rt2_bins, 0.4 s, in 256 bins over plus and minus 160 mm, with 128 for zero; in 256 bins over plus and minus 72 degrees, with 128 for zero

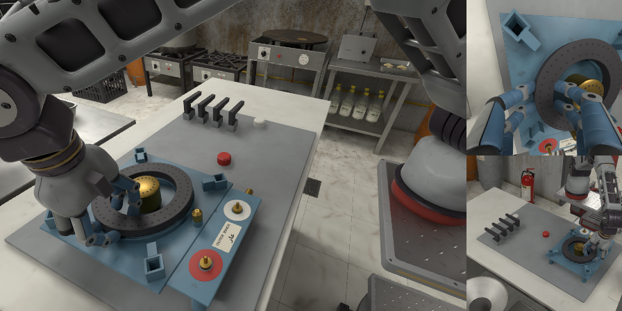R 824 397 89, -1 -22 -98, 0 -98 22, 26, tips 19 -20 147, 18 22 148, -18 22 148, -18 -19 146. Base. Camera 553 557 417, 31 -74 -59, -91 -41 4

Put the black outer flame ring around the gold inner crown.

0 128 128 129 128 127 128 196 128 122 129 128 139 132 128 139 131 128 120 129 128 128 128
